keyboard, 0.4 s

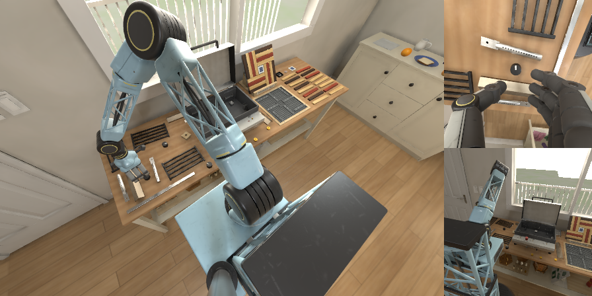R -458 830 375, 0 100 -1, 63 -1 -77, 45, tips 0 -36 176, 30 34 178, 0 33 178, -30 34 178. Base. Camera 954, 0 85 53, 100 0 0

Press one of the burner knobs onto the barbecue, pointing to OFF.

> a10 f27 s5 q4
